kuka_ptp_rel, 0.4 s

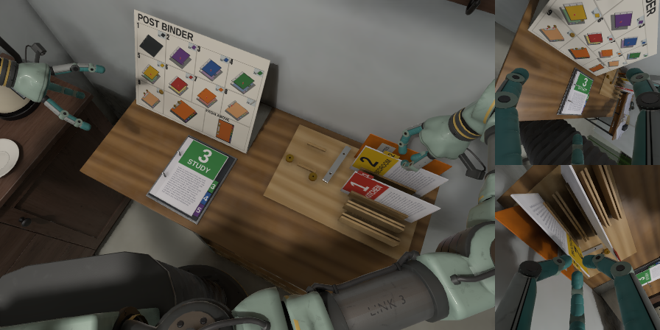R joints 64 87 -67 60 -111 105 38, 347 -689 208, 8 19 -98, 15 97 20, 19, tips 0 -18 146, 15 8 146, -15 8 146. L joints 75 29 -73 67 -91 80 -59, 618 64 234, 2 -71 -71, 42 -64 65, 142, tips 0 82 147, 71 -41 147, -71 -41 147. Torso joints 486. Base. Camera 99 -289 866, 40 -3 -92, -14 -99 -3

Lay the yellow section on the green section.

R: PTP_REL {A1 0.06, A2 -0.61, A3 0.33, A4 -1.42, A5 -0.75, A6 0.32, A7 -1.36}
L: PTP_REL {A1 -0.02, A2 0.10, A3 0.02, A4 0.16, A5 0.00, A6 -0.03, A7 0.06}
